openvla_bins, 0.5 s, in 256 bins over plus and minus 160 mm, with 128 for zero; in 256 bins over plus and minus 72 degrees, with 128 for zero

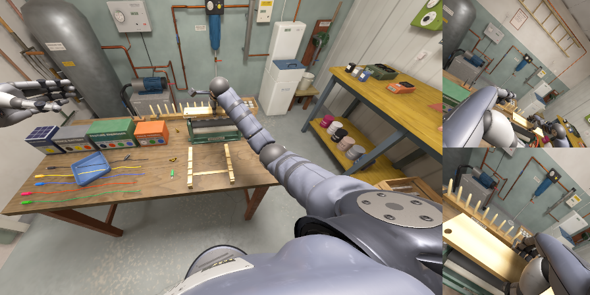R -37 -191 750, -2 56 83, -12 -82 56, 52, tips 16 13 125, 21 80 126, 4 80 125, -12 80 122, -27 77 109. L -368 -119 337, 89 -19 42, 43 67 -61, 96, tips 15 12 123, 21 -106 124, 4 -106 125, -13 -107 122, -28 -104 102. Base. Camera 666, 0 -64 -77

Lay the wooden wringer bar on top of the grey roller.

128 128 130 128 128 128 99 128 128 128 128 128 128 128 128 128 128 128 128 128 128 128 128 128 128 128 128 128 255 128 128 128 128 128 128 128 128 128 128 128 128 128 128 128 128 128 128
